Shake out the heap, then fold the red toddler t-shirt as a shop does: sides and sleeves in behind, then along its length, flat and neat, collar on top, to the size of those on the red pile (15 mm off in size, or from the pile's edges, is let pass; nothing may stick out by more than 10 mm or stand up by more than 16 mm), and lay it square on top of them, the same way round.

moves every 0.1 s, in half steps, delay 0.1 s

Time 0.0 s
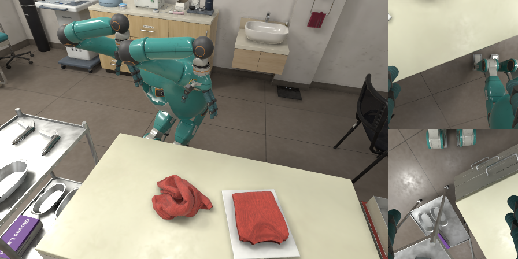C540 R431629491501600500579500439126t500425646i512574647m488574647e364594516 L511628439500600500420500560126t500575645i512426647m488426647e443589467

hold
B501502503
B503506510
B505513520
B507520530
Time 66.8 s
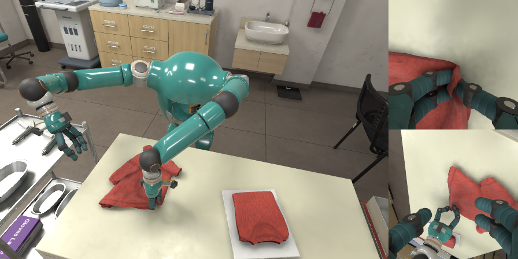C540 R409646387548582468490541591053t500465646i512534647m488534647e369628473 L475693370500600500494500400000t500507642i512493643m488494643e531606410

L504430505t500480489
L504412507
L505412511498500501500
L507412510490500503500t500480488i500516492m500515493
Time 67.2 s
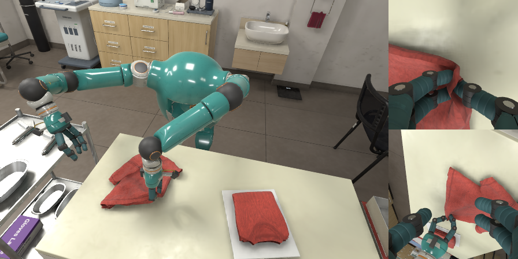C540 R409646387548582468490541591053t500465646i512534647m488534647e369628473 L476678371500600500494500400000t500507642i512493644m488494643e533599412

L507414510483502505500e541440521
L510414512477502508500i500517492e553446518
L511414516476504509500e565458515
L511412518474504510500e567472510
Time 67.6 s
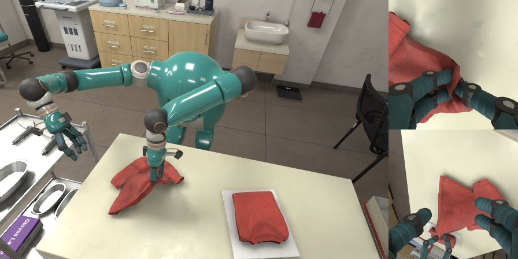C540 R408646387548582468490541591053t500465646i512534647m488534647e369628473 L477659373495599486494486401000t500507642i512494644m488494644e542587416

L511414516474504510500e564482507
L511414516472502510500m500516493e558488506
L511414516472502510500e553496504
L511416516474504510500e548504501
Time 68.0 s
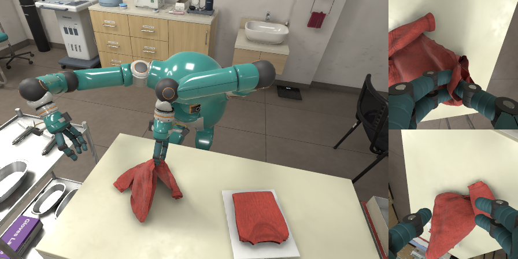C540 R408646387548582468490541591053t500465646i512534647m488534647e369628473 L479640377487593466493465407000t500507642i512494644m488494644e556582418

L511416516474504510500t500479488e541508499
L511416516474502510500e534512496
L510416514474502512500i500517492m500516492e527506501
L508416512472504512500e523504502
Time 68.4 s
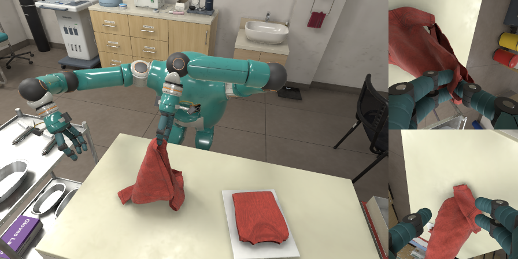C540 R408646387548582468490541591053t500465646i512534647m488534647e369628473 L481621380479583448494446416000t500507643i512494644m488495644e566583418

L507416510472504510500e520498505
L509418508474504512500t500478487e516500504
L509416508475504513500e519496509
L510416506474502512500e517496508
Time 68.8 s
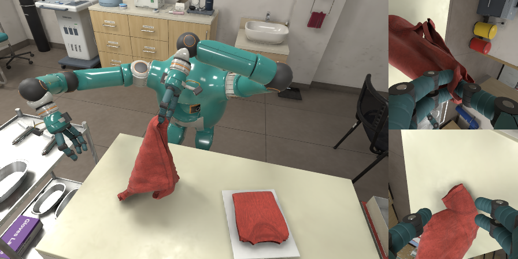C540 R408646387548582468490541591053t500465646i512534647m488534647e369628473 L483602382470568433498430429000t500507643i512494644m488495644e571583419

L512414505472502512500e514498504
L511416503473504514500i500518491
L511418503473504514500e514498506
L513416502472502512500e511502501
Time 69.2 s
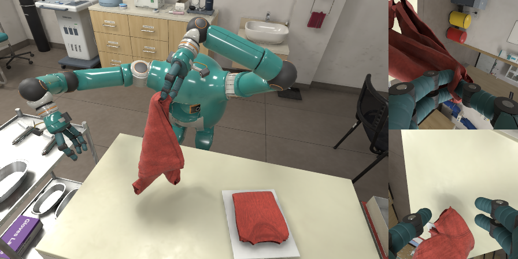C540 R408646387548582468490541591053t500465646i512534647m488534647e369628473 L485582382463550422504417445000t500507643i512494644m488495644e574582420

L513416501474502512500
L512416499475504513500
L514416498473504514500
L514416498473504514500e506504500
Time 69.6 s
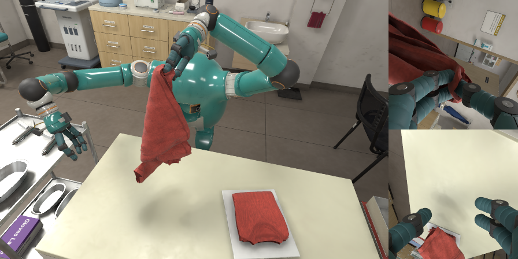C540 R408646387548582468490541591053t500465646i512534647m488534647e369628473 L488563382457530415511408462000t500507643i512494644m488495644e577582421

L512422497475504513500e501508496
L505454496483502507500
L504484499
hold
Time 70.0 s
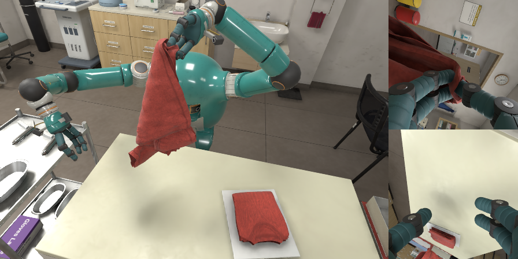C540 R409646387548582468490541591053t500465646i512534647m488534647e369628473 L490550382454514412516404476000t500507643i512494644m488495644e578582421

hold
hold
hold
hold
